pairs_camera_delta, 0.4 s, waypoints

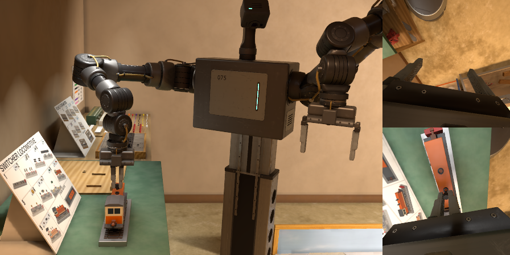R -248 191 1321, -4 98 21, 99 2 11, 11. L 350 61 1015, -4 98 21, 89 13 -44, 110. Base. Camera 605, 4 -98 -21

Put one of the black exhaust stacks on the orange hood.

R: position x=+0 y=+3 z=+0 rotation rx=-0.1 ry=+0.0 rz=+0.0 grip=-11 | L: position x=+0 y=+0 z=+0 | base forward=+0 left=+0 turn_left=+0.0
